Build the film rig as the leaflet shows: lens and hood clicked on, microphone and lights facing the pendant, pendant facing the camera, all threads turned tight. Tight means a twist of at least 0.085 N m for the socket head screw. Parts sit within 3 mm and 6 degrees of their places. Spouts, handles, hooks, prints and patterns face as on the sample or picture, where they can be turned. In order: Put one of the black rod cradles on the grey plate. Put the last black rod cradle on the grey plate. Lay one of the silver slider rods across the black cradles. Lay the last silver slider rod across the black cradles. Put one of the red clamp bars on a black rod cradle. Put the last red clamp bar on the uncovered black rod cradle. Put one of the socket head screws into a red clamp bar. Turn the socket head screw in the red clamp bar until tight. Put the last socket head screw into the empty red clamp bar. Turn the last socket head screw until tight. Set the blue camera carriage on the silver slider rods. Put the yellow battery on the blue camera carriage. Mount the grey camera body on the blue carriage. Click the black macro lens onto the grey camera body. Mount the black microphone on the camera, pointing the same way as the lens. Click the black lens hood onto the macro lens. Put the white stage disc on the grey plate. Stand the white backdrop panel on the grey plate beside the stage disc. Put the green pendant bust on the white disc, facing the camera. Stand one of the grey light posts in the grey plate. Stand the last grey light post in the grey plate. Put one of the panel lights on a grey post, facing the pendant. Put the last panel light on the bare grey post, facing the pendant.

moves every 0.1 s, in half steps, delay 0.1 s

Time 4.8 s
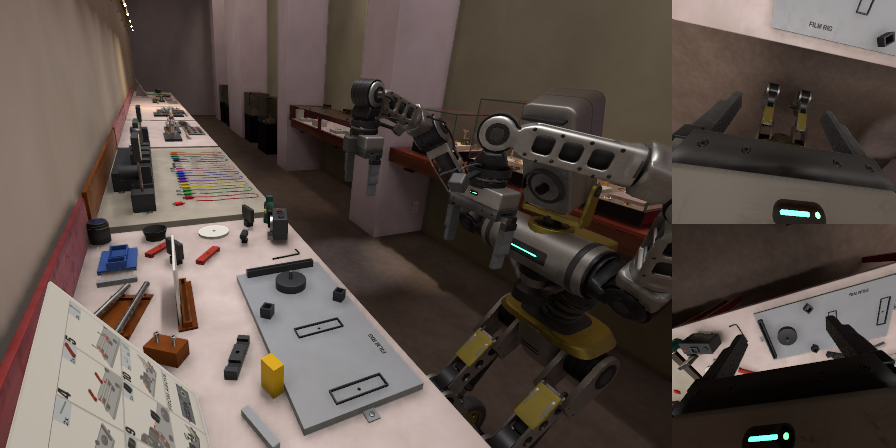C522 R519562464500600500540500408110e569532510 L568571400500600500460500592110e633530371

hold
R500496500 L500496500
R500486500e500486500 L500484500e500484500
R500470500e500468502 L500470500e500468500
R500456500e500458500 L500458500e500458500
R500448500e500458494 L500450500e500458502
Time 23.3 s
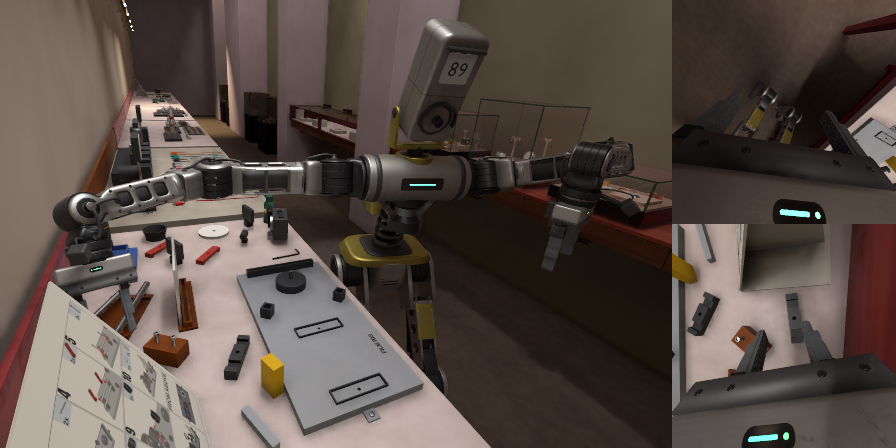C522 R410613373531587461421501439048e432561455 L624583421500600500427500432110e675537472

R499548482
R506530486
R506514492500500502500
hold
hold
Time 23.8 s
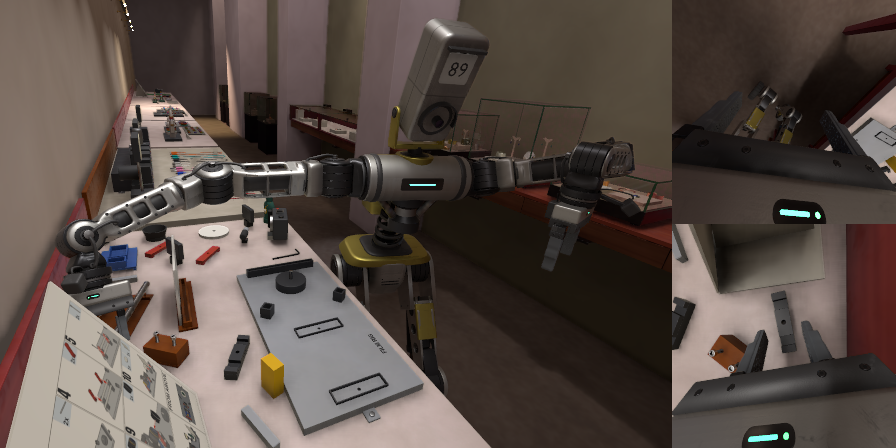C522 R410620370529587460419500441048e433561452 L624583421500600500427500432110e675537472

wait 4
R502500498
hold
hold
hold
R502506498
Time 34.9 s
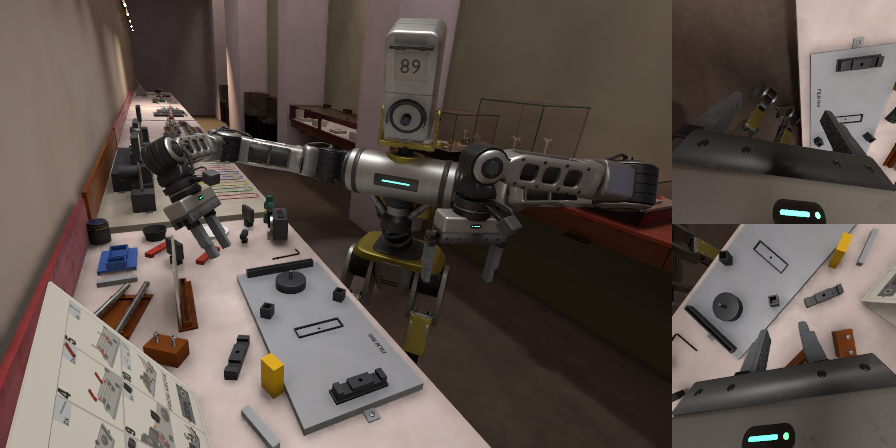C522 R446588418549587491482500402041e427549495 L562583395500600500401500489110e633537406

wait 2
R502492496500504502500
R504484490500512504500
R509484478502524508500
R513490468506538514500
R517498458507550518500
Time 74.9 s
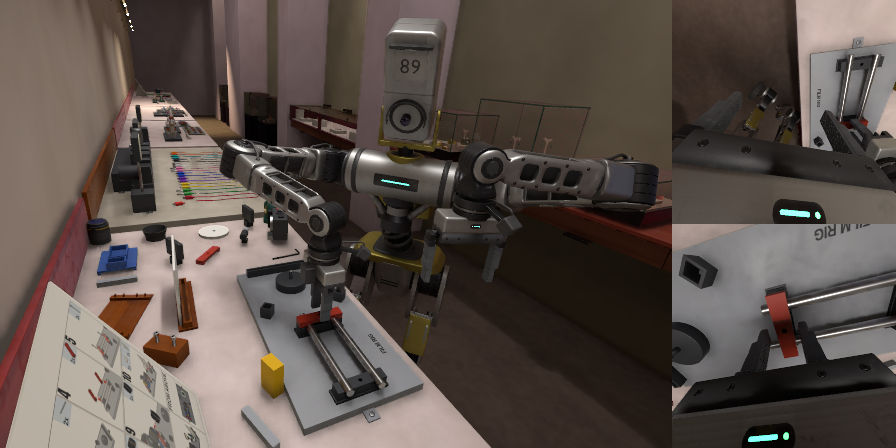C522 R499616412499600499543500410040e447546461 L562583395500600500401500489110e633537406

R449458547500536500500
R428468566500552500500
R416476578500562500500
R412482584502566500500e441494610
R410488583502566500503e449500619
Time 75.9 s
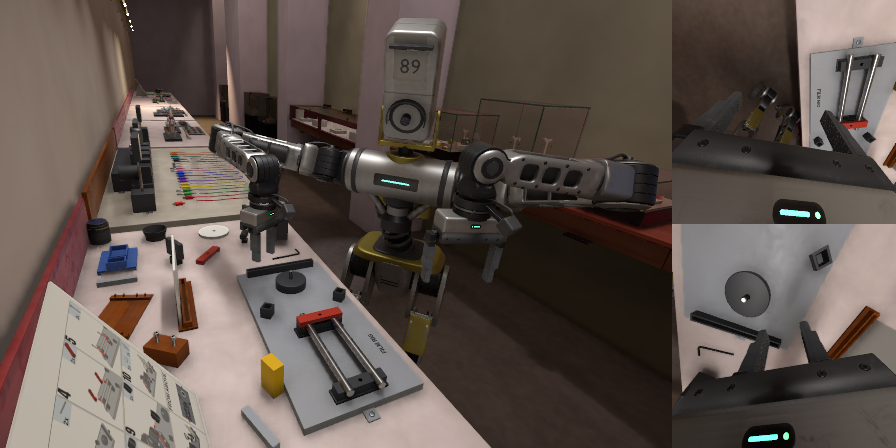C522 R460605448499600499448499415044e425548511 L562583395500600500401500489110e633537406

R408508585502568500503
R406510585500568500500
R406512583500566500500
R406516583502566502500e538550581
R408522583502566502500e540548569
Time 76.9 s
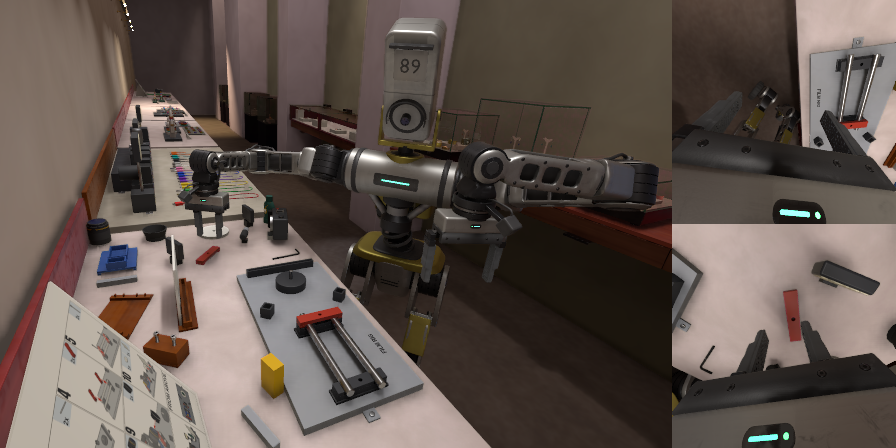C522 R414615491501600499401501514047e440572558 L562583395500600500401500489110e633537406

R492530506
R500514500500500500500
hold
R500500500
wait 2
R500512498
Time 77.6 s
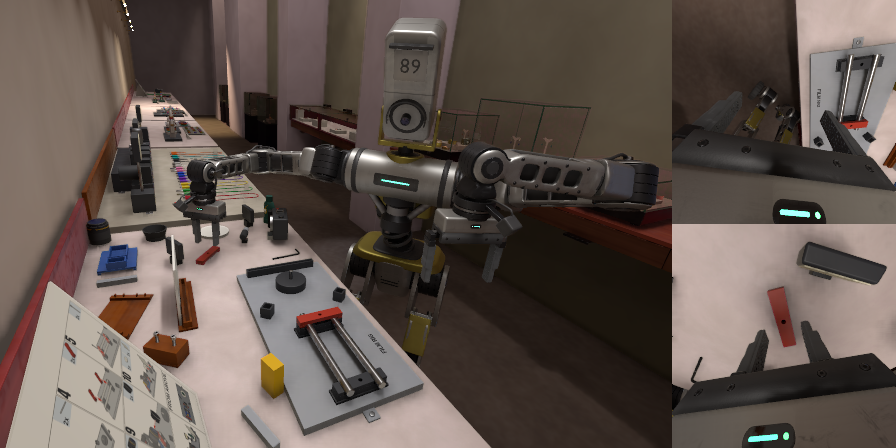C522 R412622493500600500402500520047e441572559 L562583395500600500401500489110e633537406

R500526498e502506502
R500536500
R500540500
R500536500
R500528500
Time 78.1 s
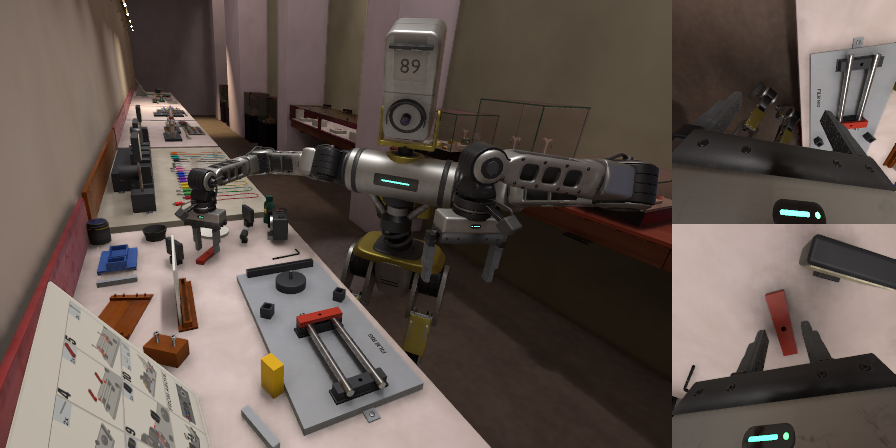C522 R412630493500600500402500520047e441572559 L562583395500600500401500489110e633537406

R500516500
hold
hold
R500500500500498500467
hold
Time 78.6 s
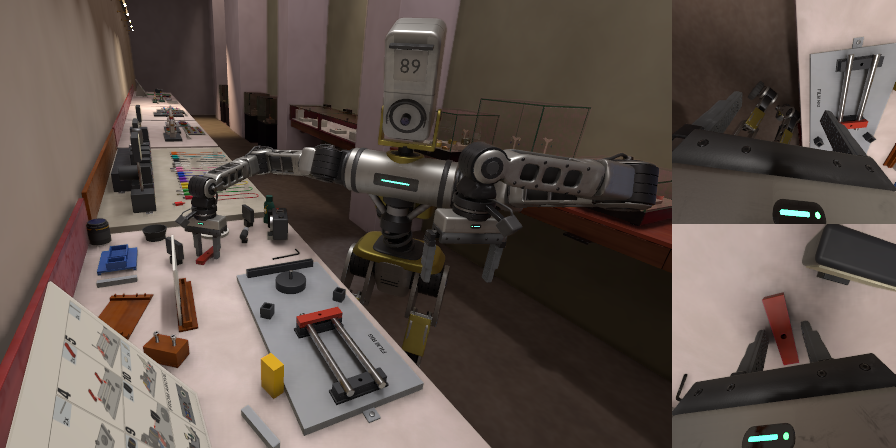C522 R412633493500600500402500519047e441572559 L562583395500600500401500489110e633537406

hold
hold
hold
hold
R500490500
R500476500
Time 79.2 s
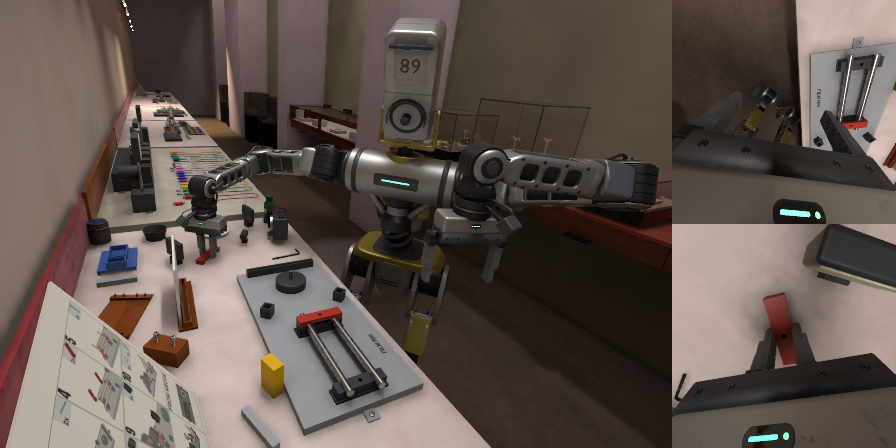C522 R412632493500600500402500519023e441572559 L562583395500600500401500489110e633537406

R500456500e502504502
R500438500e500508498
R500416500e496500496
R500400500e490492490
R502392500e484480484
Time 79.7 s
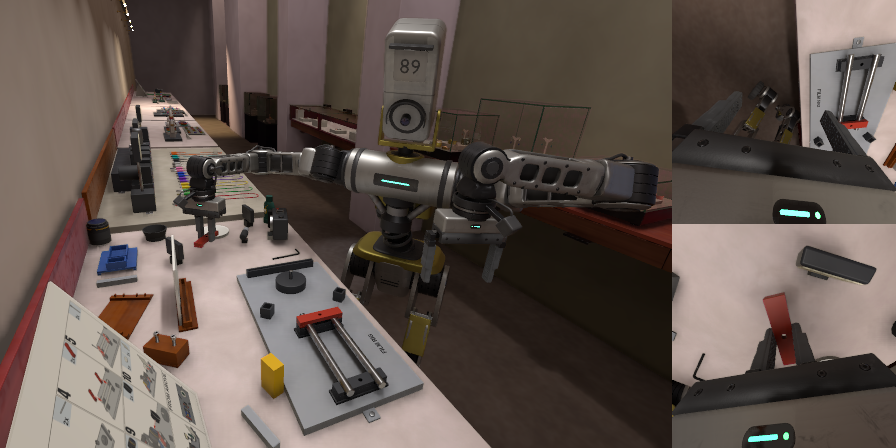C522 R412613493500600500402500519023e440572558 L562583395500600500401500489110e633537406

R500392500e482466483
R500406500e484466486
R500426498e486472486
R500450498e490478490
R500470500
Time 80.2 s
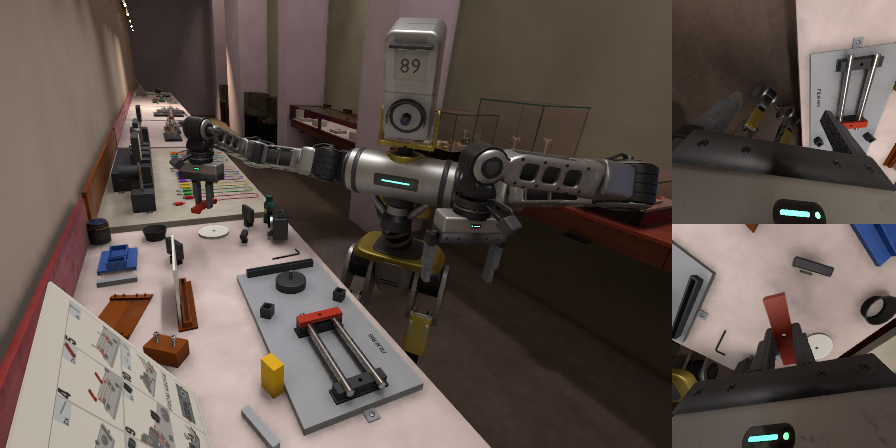C522 R412591493500600500402500519023e436564554 L562583395500600500401500489110e633537406

R500486500
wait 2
R500500500
B500500501
B500500510
B500500526
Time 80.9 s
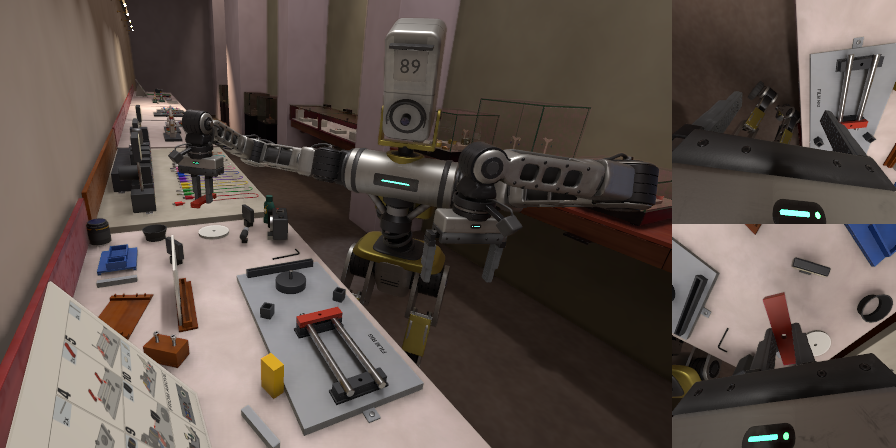C522 R412589492500600500402500518023e436564552 L562583395500600500401500489110e634537406

R500498498 L502500500 B500500543
B500500556
R500500498 L502500500 B501500563
B501500563
B500500558
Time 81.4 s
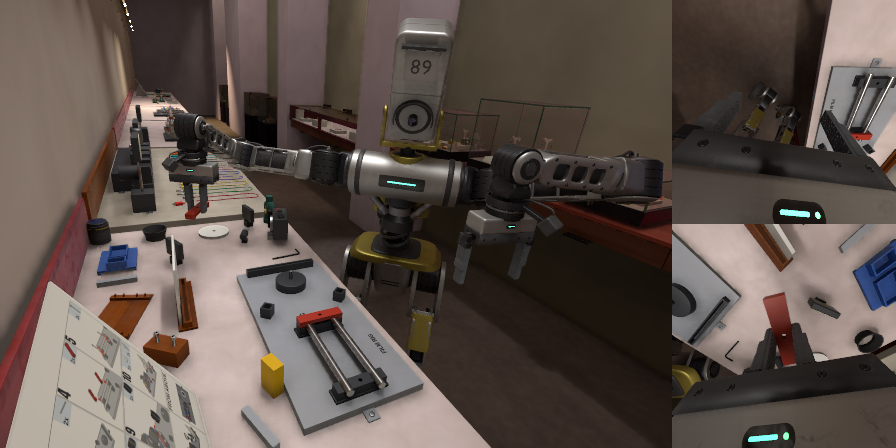C522 R416589466500600500400500500023e428564527 L582583398500600500404500470110e651537424

B500500547
B500500531
R500500502 B500500513
L498500500
L498500500
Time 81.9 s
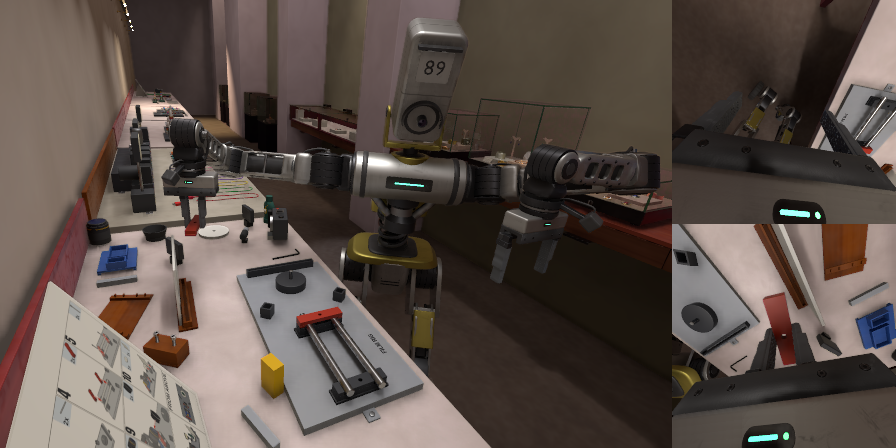C522 R422589449500600500401500487023e426564514 L595583402500600500409500459110e659537435

hold
hold
hold
R504490496500502500500
R512480490500504500500e496486488
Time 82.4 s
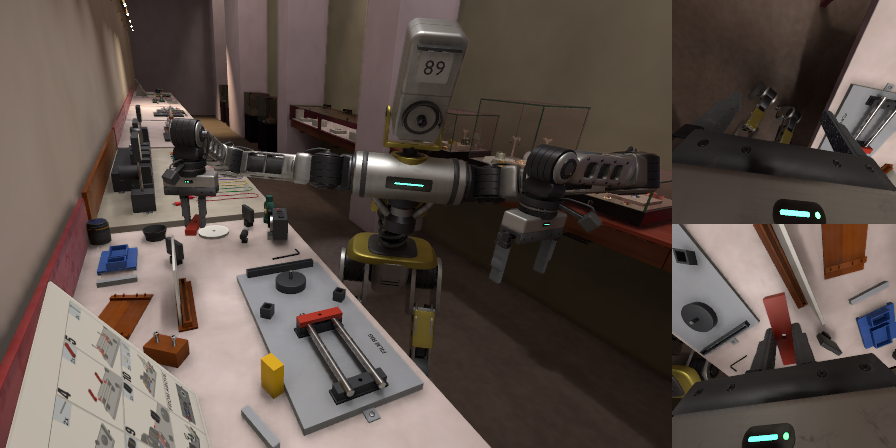C522 R422588449500600500401500488023e426564514 L594583402500600500409500459110e658537434

R533474475500512500500e493478474 Le500496502
R553476457500518500500e491478454
R574482440500526500500
R588486428500532500500
R596494425500534500500
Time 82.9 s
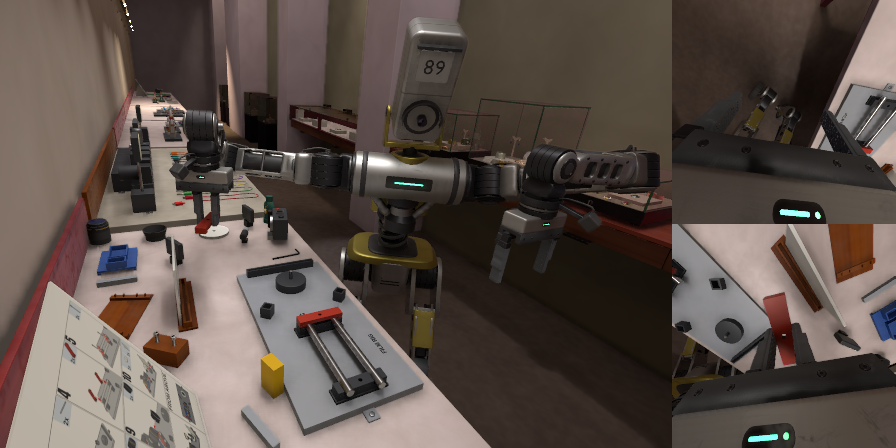C522 R437582436500600500400500507023e423559500 L594583402500600500409500459110e658536434

R598500425500536500500
R598504425500536498500
R596508423498536498500
R596512423498536500500
R596516423500536500500
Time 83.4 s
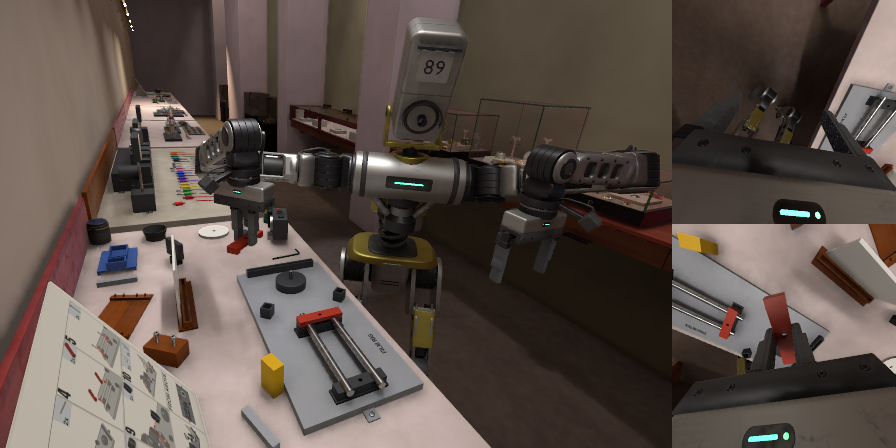C522 R464584416500600500408500539023e427556472 L594583402500600500409500459110e658536434

R596518425500536500500e545484401
R596520425498536500500
R594522425498536500500
R594528425498534500500
R592534427498534500500
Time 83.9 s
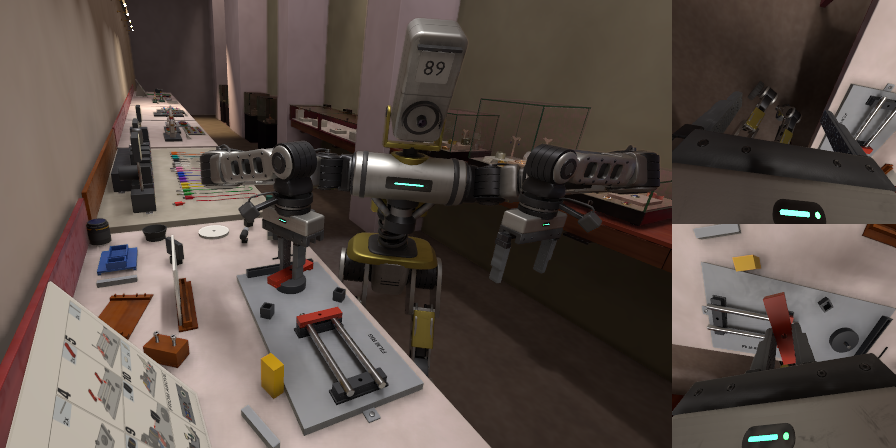C522 R490590395500600501426499567023e442553446 L594583402500600500409500459110e658536434

R590540427498534500500
R588546428498534500500
R586554430500532500500
R576562438498528498500
R564572448498524500500
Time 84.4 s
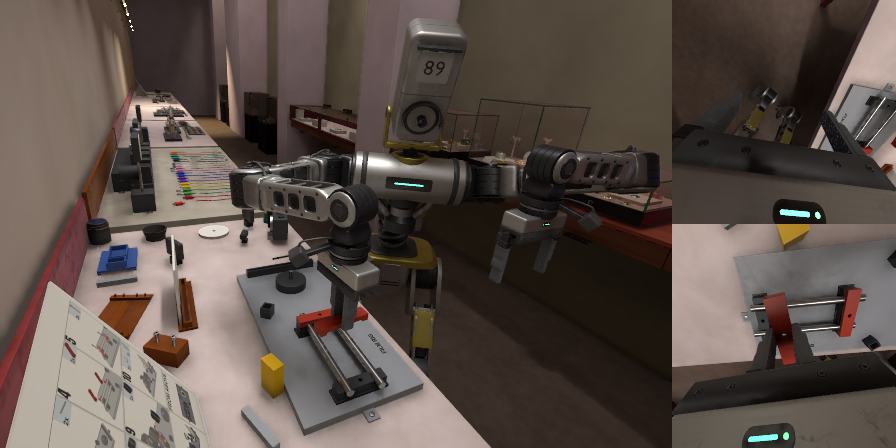C522 R513603377500600501448499586023e464558428 L594583402500600500409500459110e658536434

R541570463498516500500
R521564479498508500500
R504548492
R500530498500502500500
R498514500
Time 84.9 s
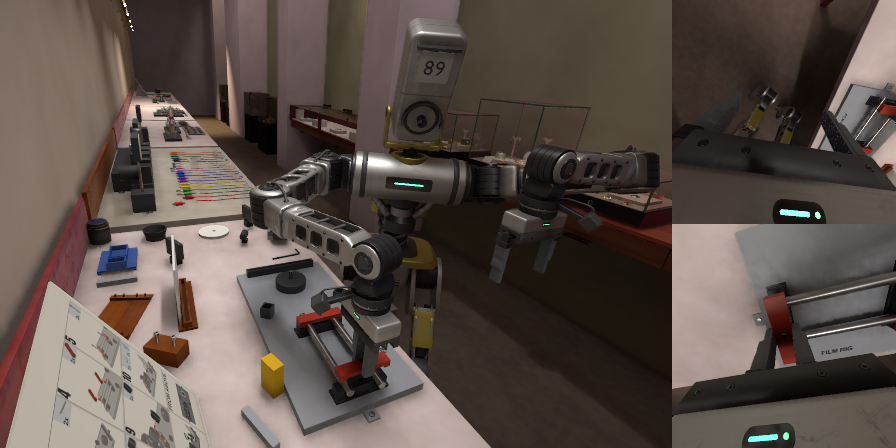C522 R520618372500600500456500590023e471564425 L594583402500600500409500459110e658536434

hold
hold
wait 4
R498500500
hold
hold
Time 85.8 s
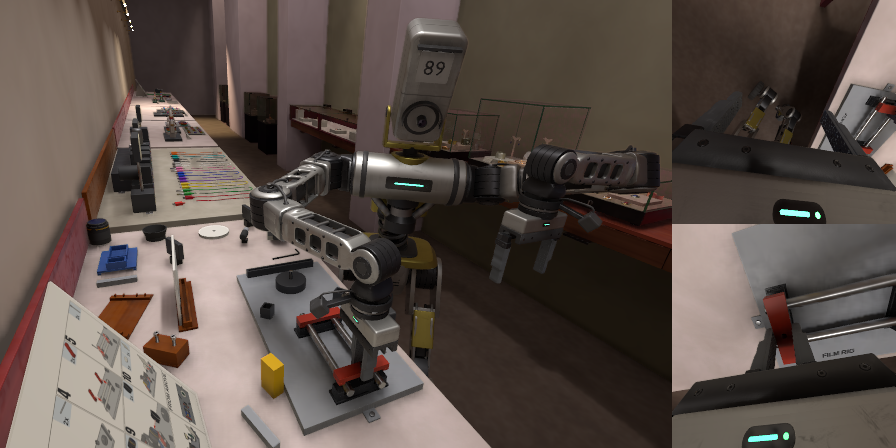C522 R519619372500600500456500590023e471565425 L594583402500600500409500459110e658536434

hold
R500504500500500498500
R498510500502500496500
R498512500502500496500
R500512500
R500512500
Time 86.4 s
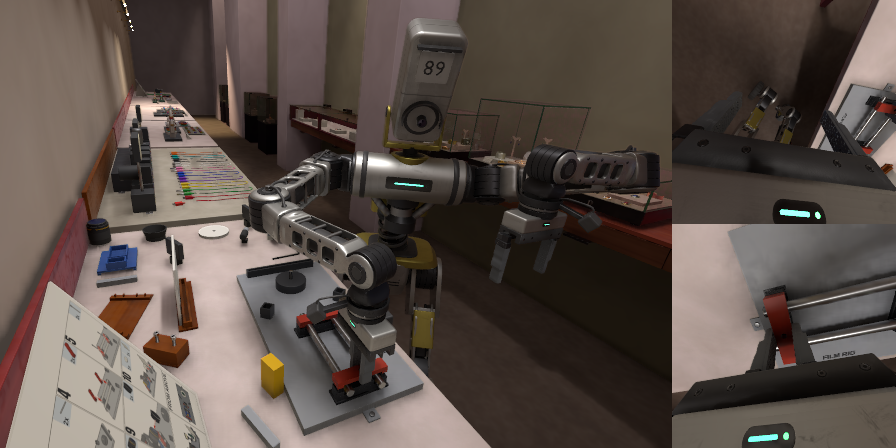C522 R519621372502600501456500590023e471566426 L594583402500600500409500459110e658536434

R500512500
hold
hold
hold
R500504500500500500517
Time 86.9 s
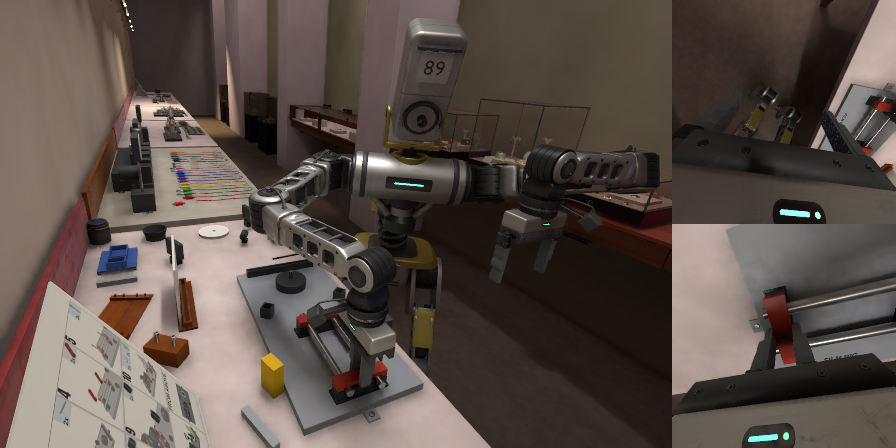C522 R519622372502600501456500590023e471567426 L594583402500600500409500459110e658536434

R500502500
R500492502
R500476502
R496454500
R490438500500496500500
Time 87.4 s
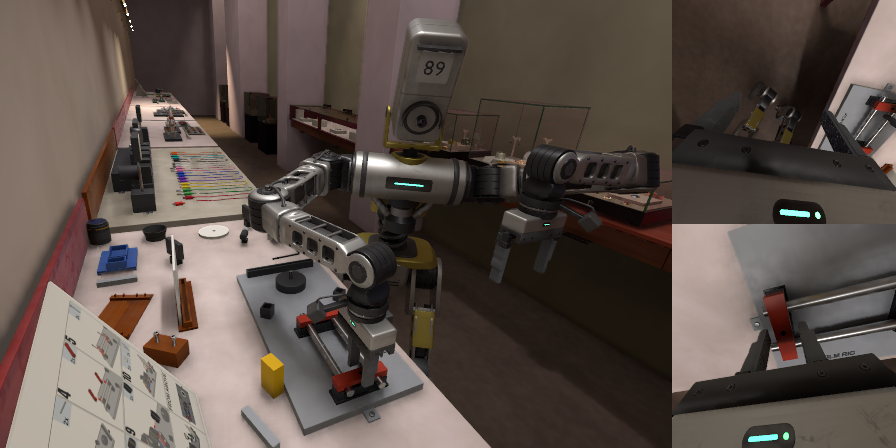C522 R519618372502600501456500590040e470564426 L594583402500600500409500459110e658536434

R462432505500488500500
R432434512500480500500
R405446517500474500500
R393458519500468500500
R385468521500466500500
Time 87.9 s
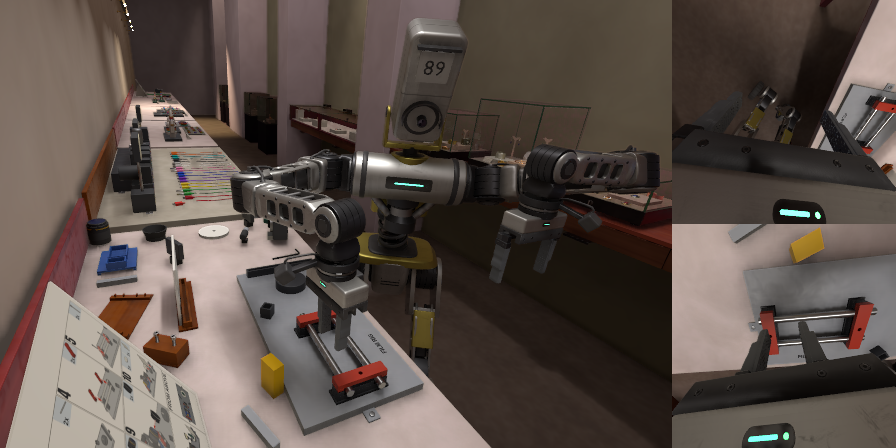C522 R499602375502600500439501579040e457558433 L594583402500600500409500459110e658536434

R381476521500464500497
R379482521500464502500
R381488521500464502500
R381494523500464502500
R379498523500464502500
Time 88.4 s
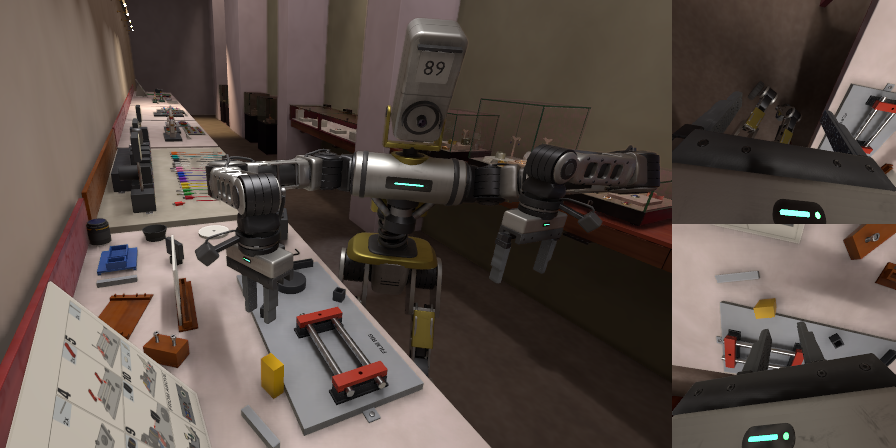C522 R467597381501600500416500555037e441557447 L594583402500600500409500459110e658536434

R379504521500464500500
R381510521500464500497
R387520521500466502500e475500537
R397528519500468502500
R424536514498476500500
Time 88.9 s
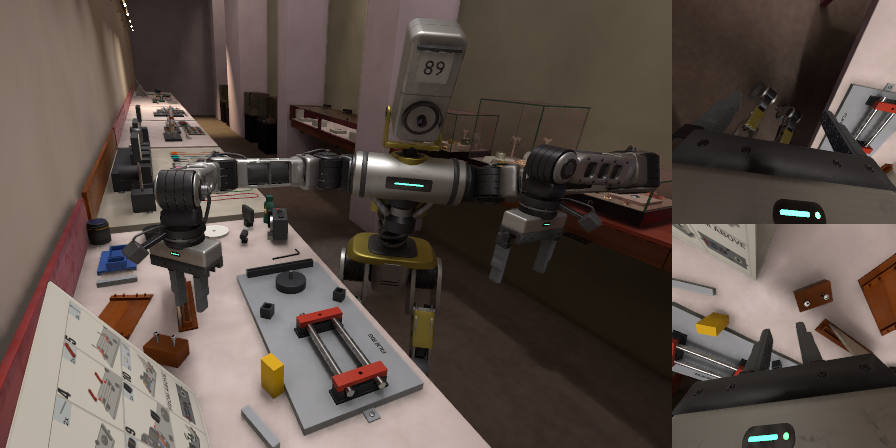C522 R436601387500600500403500526034e433558457 L594583402500600500409500459110e658536434

R452542509498484500500
R478536503
R496528500
R500516500
hold
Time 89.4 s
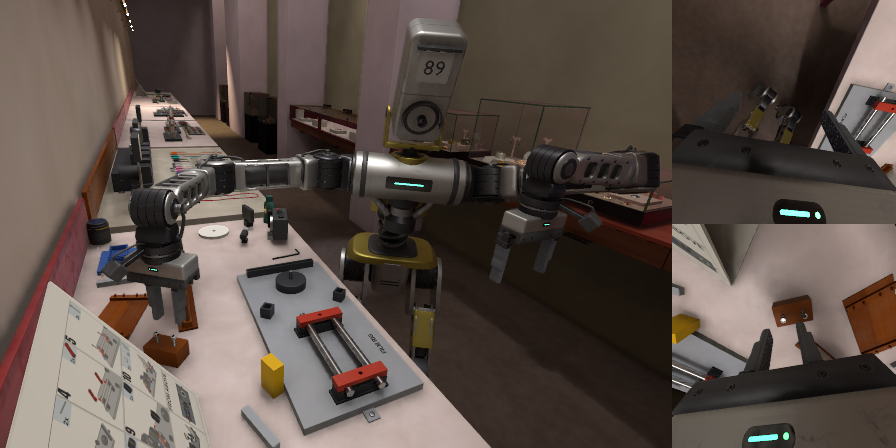C522 R430610388500600500402500519034e432561460 L594583402500600500409500459110e658536434

hold
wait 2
R502510498
R502524498
R502536500
R500540500
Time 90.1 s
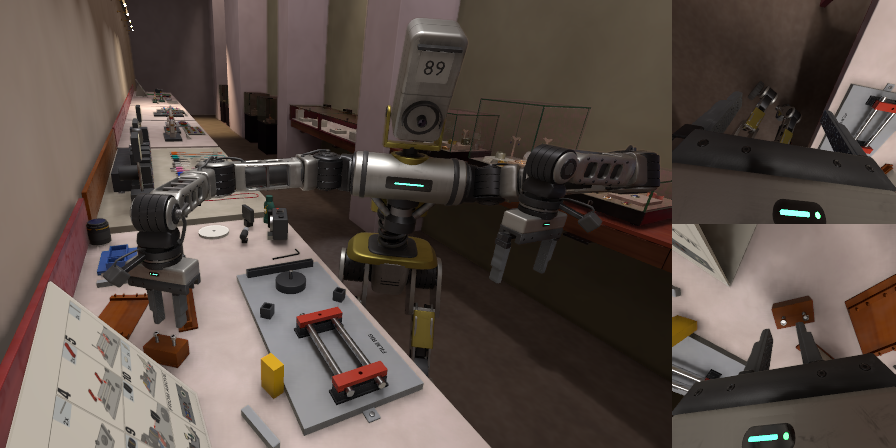C522 R430612388500600500402500519034e432561460 L594583402500600500409500459110e658536434

R500536500
R500528500
R500514500
hold
hold
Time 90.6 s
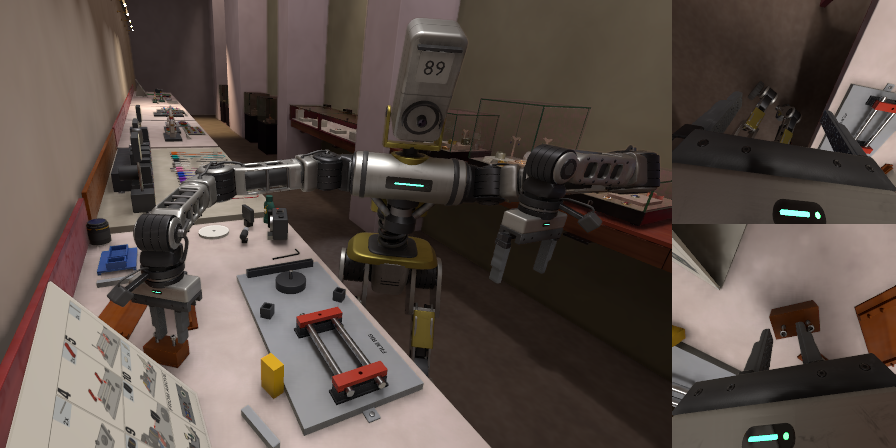C522 R430620388500600500402500519034e432564460 L594583402500600500409500459110e658536434

R500500500500500500466
hold
hold
hold
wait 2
R500490500
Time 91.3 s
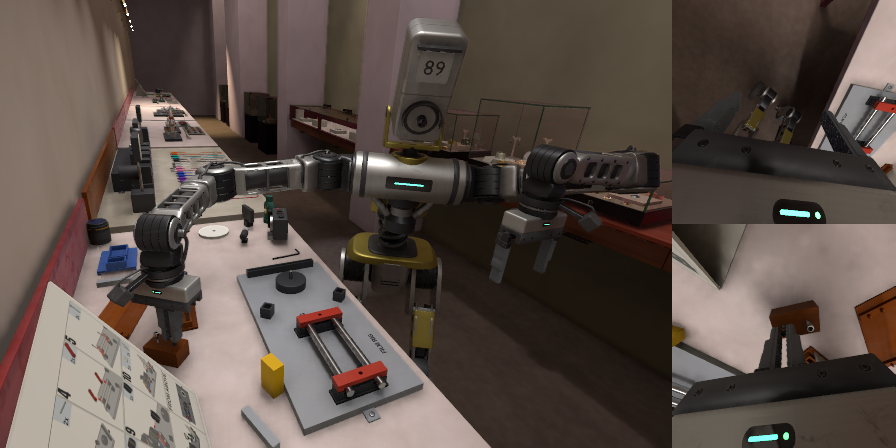C522 R430620388500600500402500519009e432564460 L594583402500600500409500459110e658536434

R500476500
R500464500
R500456500
R504452500500498500500
R512450496500494500500
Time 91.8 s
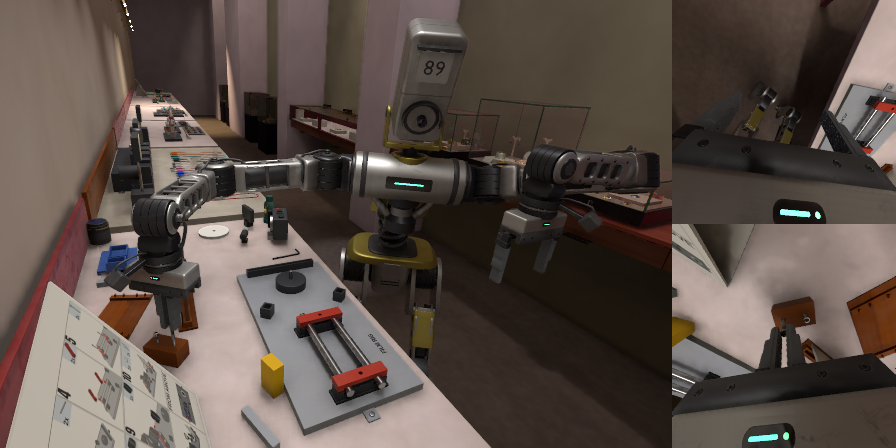C522 R430610388500600499402500519009e432561460 L594583402500600500409500459110e658536434

R536448491500480500500
R560446486500466500500
R589452483502452500500
R607460479502442500500
R617470475500436500500
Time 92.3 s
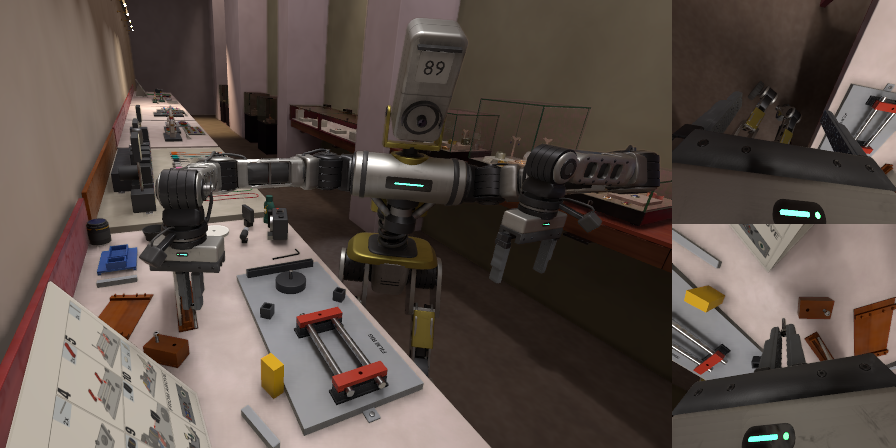C522 R446598384500600500401500489009e434558456 L594583402500600500409500459110e658536434

R619478475500436500500e537480453
R619484477500434500500e541484451
R621488475500434498500e550490447
R621496475500434498500
R621500475500434500500
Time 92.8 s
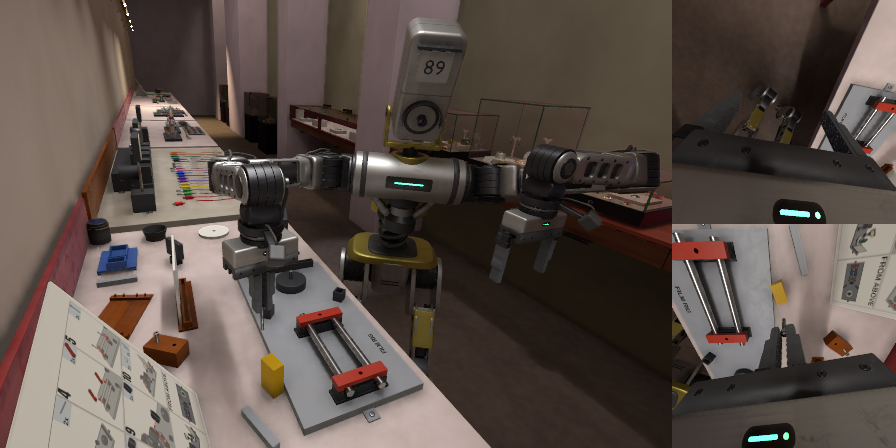C522 R481593377500600500429500429009e448554439 L594584402500600500409500459110e658536434

R621504475500434500500
R619510475500436500500
R613520477500438500500
R605528479500442498500
R578538484500456498500
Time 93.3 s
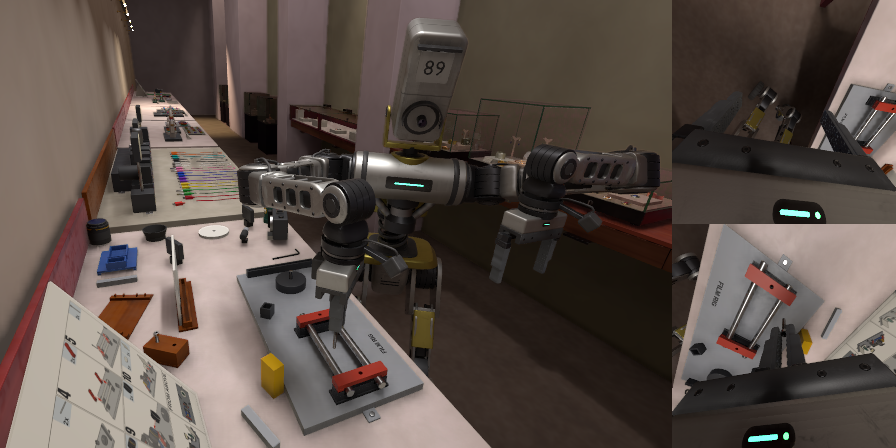C522 R512597371500600501481501402009e469554426 L594583402500600500409500459110e658536434

R548542489498472500500
R522538495498488500500
R506528498
R500514500
hold
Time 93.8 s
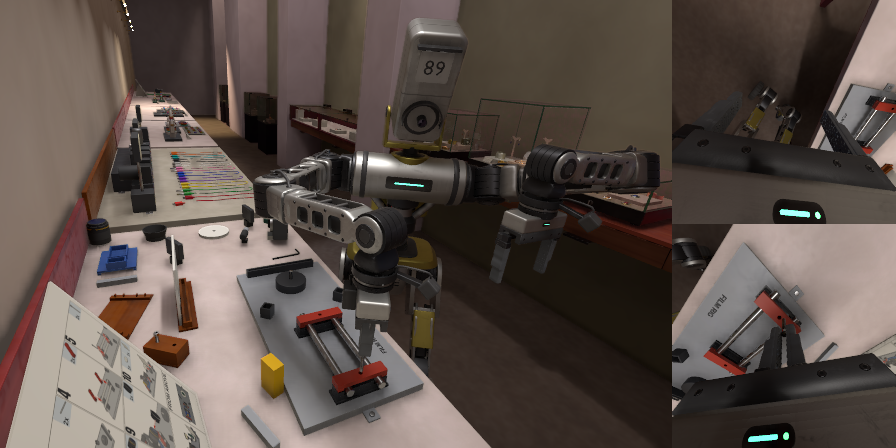C522 R519606369500600500494500400009e473558424 L594583402500600500409500459110e658536434

R500500500
hold
R498500500
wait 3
R500502504500500498500
R502504510
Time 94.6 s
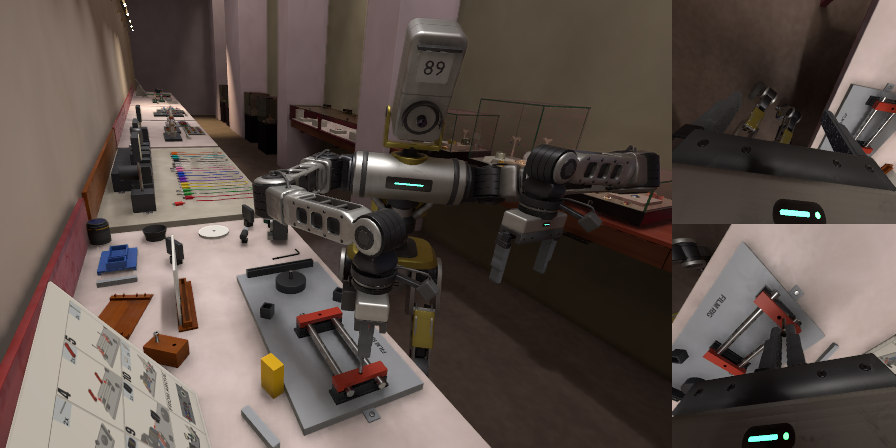C522 R519606369500600500493500400009e473558424 L594583402500600500409500459110e658536434

R502504512498500498500
R502504510498500496500
R498506504
R500508502
R500510500
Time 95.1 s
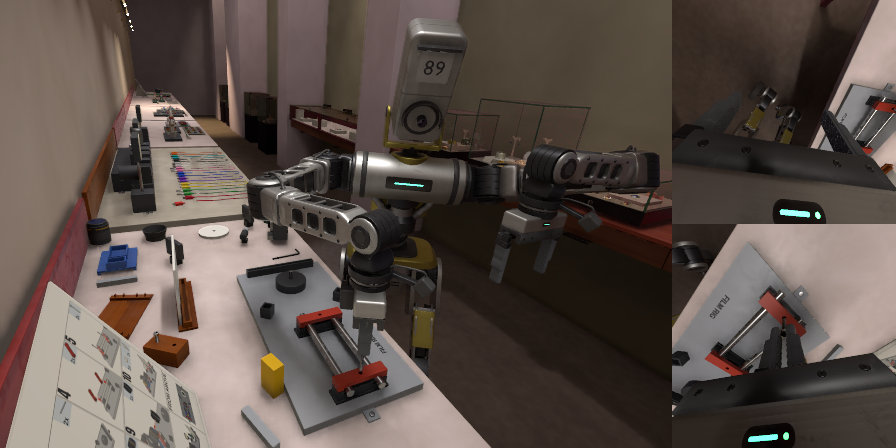C522 R519607372503600499493499400009e470560426 L594583402500600500409500459110e658536434

R500512500
hold
R500504500
hold
R500500500
hold
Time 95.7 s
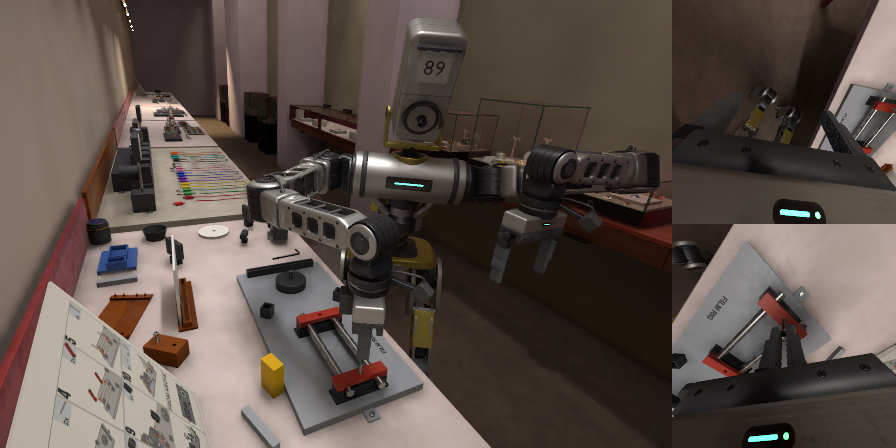C522 R519609372502600499493499400009e470561426 L594583402500600500409500459110e658536434

hold
R500504500
R502508498
R502510500
R500510500
R498512500
R500514500
